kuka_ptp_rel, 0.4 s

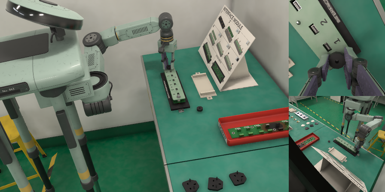R joints -88 102 78 99 76 99 118, 627 298 72, 0 0 -100, -75 67 0, 25. Torso joints 569. Base. Camera 252 -1074 939, 13 79 -59, 96 -24 -11

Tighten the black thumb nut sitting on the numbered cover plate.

PTP_REL {A1 0.37, A2 -1.05, A3 -0.94, A4 -0.19, A5 0.80, A6 1.19, A7 30.12}
GRIP(38.0)
SET_torso({t1 -1.0})
